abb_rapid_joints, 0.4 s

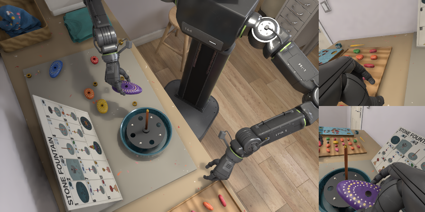R joints 91 65 -95 119 86 -40 46, 478 -130 226, -18 46 -87, 94 35 -1, 33, tips 13 8 105, 13 70 105, 6 38 53, -8 35 47, -18 35 43. L joints 63 73 -82 107 47 -34 77, 551 303 123, 17 -39 -90, -96 -26 -8, 15, tips 13 -20 104, 13 -59 105, 6 -37 62, -8 -33 55, -18 -33 50. Torso joints 740. Base. Camera 884 227 1068, -43 -21 -88, -55 83 7
T_ROB_R: MoveAbsJ [90.7,64.6,-95.4,119.4,86.3,-40.1,45.5], vmax, fine, tool0;
T_ROB_R: g_MoveTo 33.3;
T_ROB_R: Set_thumb [13.1,8.0,104.8];
T_ROB_R: Set_index [12.9,70.2,105.3];
T_ROB_R: Set_middle [5.6,37.5,52.6];
T_ROB_R: Set_ring [-8.2,35.3,47.3];
T_ROB_R: Set_little [-18.3,35.0,42.8];
T_ROB_L: MoveAbsJ [63.2,73.2,-82.0,107.0,46.8,-33.9,76.6], vmax, fine, tool0;
T_ROB_L: g_MoveTo 15.4;
T_ROB_L: Set_thumb [13.0,-19.9,104.3];
T_ROB_L: Set_index [12.5,-59.0,105.4];
T_ROB_L: Set_middle [5.5,-36.8,61.9];
T_ROB_L: Set_ring [-8.4,-33.5,55.3];
T_ROB_L: Set_little [-18.1,-32.9,50.2];
Set_torso [739.5];
Set_base [0.0,0.0,0.0];

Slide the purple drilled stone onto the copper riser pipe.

T_ROB_R: MoveAbsJ [90.9,38.2,-84.5,91.7,116.0,-56.8,7.3], vmax, fine, tool0;
T_ROB_R: g_MoveTo 17.7;
T_ROB_R: Set_thumb [15.0,30.1,101.7];
T_ROB_R: Set_index [14.6,48.3,101.8];
T_ROB_R: Set_middle [5.6,37.6,52.5];
T_ROB_R: Set_ring [-8.3,35.4,47.1];
T_ROB_R: Set_little [-17.7,34.2,43.4];
T_ROB_L: MoveAbsJ [63.2,73.3,-82.0,107.1,46.8,-33.8,76.6], vmax, fine, tool0;
T_ROB_L: g_MoveTo 15.2;
T_ROB_L: Set_thumb [13.1,-19.9,104.3];
T_ROB_L: Set_index [12.4,-58.9,105.4];
T_ROB_L: Set_middle [5.5,-36.6,61.8];
T_ROB_L: Set_ring [-8.4,-33.4,54.7];
T_ROB_L: Set_little [-18.1,-32.9,49.7];
